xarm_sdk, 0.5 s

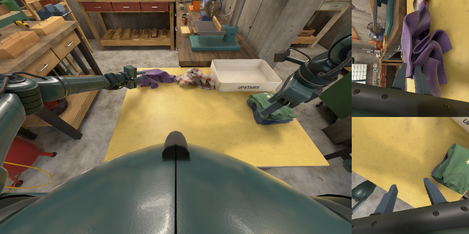R 366 -314 1019, 15 7 -99, 74 -67 6, 58. L 720 195 893, 79 -48 -38, -32 20 -92, 18. Base. Head 0 54. Camera 102 0 1324, 58 0 -81, 0 -100 0
right.set_servo_cartesian([366.0, -314.1, 1019.5, 176.5, -8.8, 48.6])
right.set_gripper_position(452)
left.set_servo_cartesian([719.7, 194.7, 893.2, -112.4, 0.3, -121.5])
left.set_gripper_position(140)
base.move(0.0, 0.0, 0.0)
head.move(0.0, 54.3)

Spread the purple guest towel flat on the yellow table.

right.set_servo_cartesian([365.9, -314.1, 1019.4, 176.5, -8.8, 48.6])
left.set_servo_cartesian([719.7, 195.0, 893.2, -112.4, 0.3, -121.5])
left.set_gripper_position(2)
base.move(0.0, -0.1, 0.0)
